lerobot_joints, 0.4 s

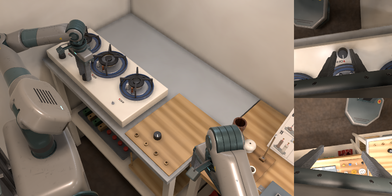R joints 125 54 -92 123 -59 100 -108, 431 -261 275, 0 0 -100, 0 100 0, 128. L joints 116 105 -103 133 -87 103 -134, 303 529 79, 0 0 -100, -28 96 0, 44. Torso joints 647. Base. Camera 108 -522 1135, 28 58 -77, 90 -44 0
{"right_j1.pos": 124.5, "right_j2.pos": 53.8, "right_j3.pos": -92.1, "right_j4.pos": 123.4, "right_j5.pos": -58.5, "right_j6.pos": 99.9, "right_j7.pos": -108.0, "right_grip.pos": 100, "left_j1.pos": 115.8, "left_j2.pos": 105.1, "left_j3.pos": -103.0, "left_j4.pos": 133.5, "left_j5.pos": -86.5, "left_j6.pos": 103.2, "left_j7.pos": -134.1, "left_grip.pos": 35, "t1.pos": 646.8, "forward.pos": 0.0, "left.pos": 0.0, "turn_left.pos": 0.0}

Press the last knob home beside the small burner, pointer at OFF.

{"right_j1.pos": 124.5, "right_j2.pos": 53.8, "right_j3.pos": -92.1, "right_j4.pos": 123.4, "right_j5.pos": -58.6, "right_j6.pos": 99.9, "right_j7.pos": -108.0, "right_grip.pos": 100, "left_j1.pos": 116.4, "left_j2.pos": 104.7, "left_j3.pos": -101.4, "left_j4.pos": 133.3, "left_j5.pos": -84.8, "left_j6.pos": 104.8, "left_j7.pos": -133.6, "left_grip.pos": 35, "t1.pos": 646.7, "forward.pos": -0.2, "left.pos": 0.1, "turn_left.pos": 0.0}
